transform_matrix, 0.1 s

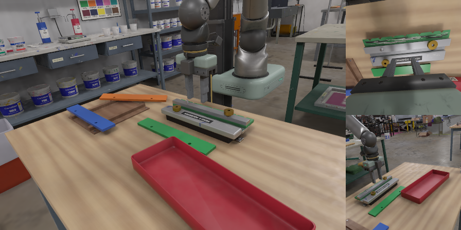R 123 -494 96, 0 0 -100, 100 -2 0, 42. Base. Camera 512 -961 341, -66 61 -44, 71 70 -9
matrix: 0.019 1.000 -0.003 0.123 1.000 -0.019 -0.004 -0.494 -0.004 -0.002 -1.000 0.096; gripper: 0.042
base: 0.000 0.000 0.000

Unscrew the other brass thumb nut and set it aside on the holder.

matrix: 0.478 0.878 0.002 0.148 0.878 -0.478 0.004 -0.486 0.004 0.000 -1.000 0.095
